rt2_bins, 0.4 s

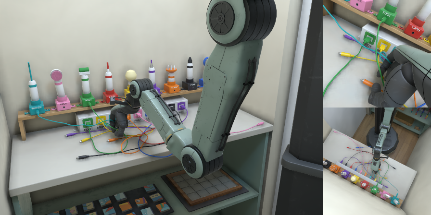R 610 -142 26, 12 21 -97, 86 -51 0, 8, tips 22 38 129, 23 76 131, 8 53 90, -14 48 80. Base. Camera -130 632 533, 52 -78 -35, -84 -55 -2

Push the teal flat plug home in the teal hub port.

0 131 133 110 128 129 126 239 128 128 128 128 128 128 128 128 128 128 128 128 128 128 128
